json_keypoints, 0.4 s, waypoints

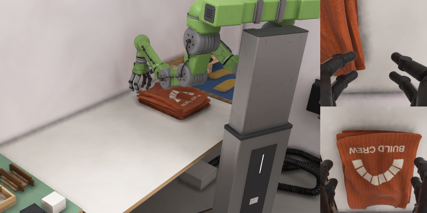R 454 -41 994, 5 2 -100, -41 91 0, 126, tips 18 -74 146, 18 74 147, -18 74 146, -18 -74 147. L 577 221 917, 1 0 -100, -36 93 0, 56, tips 18 36 146, 18 -36 147, -18 -35 146, -18 36 146. Base. Camera -1181 1076 1776, 78 -44 -44, -46 -88 6
{"right": {"points": [448.4, -43.1, 1113.9, 484.1, -107.6, 994.3, 423.6, 25.3, 993.7], "thumb": [18.1, -74.2, 146.5], "index": [18.4, 74.0, 146.8], "middle": [-18.4, 73.8, 146.3], "ring": [-18.4, -73.8, 146.9]}, "left": {"points": [576.0, 220.4, 1036.8, 563.2, 255.8, 916.8, 590.0, 185.3, 916.9], "thumb": [18.4, 35.6, 146.4], "index": [18.4, -35.9, 146.6], "middle": [-18.4, -35.4, 146.3], "ring": [-18.4, 36.0, 146.3]}, "base": [0.0, 0.0, 0.000]}

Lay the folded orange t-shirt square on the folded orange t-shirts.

{"right": {"points": [448.4, -43.1, 1113.3, 484.1, -107.6, 993.7, 423.6, 25.3, 993.1], "thumb": [18.1, -74.8, 146.8], "index": [18.4, 73.8, 146.9], "middle": [-18.4, 73.4, 147.2], "ring": [-18.4, -73.5, 146.9]}, "left": {"points": [573.5, 221.2, 1045.2, 560.5, 256.5, 925.3, 586.9, 186.3, 925.2], "thumb": [18.4, 35.4, 146.4], "index": [18.4, -35.5, 146.5], "middle": [-18.4, -35.2, 146.4], "ring": [-18.4, 35.7, 146.2]}}
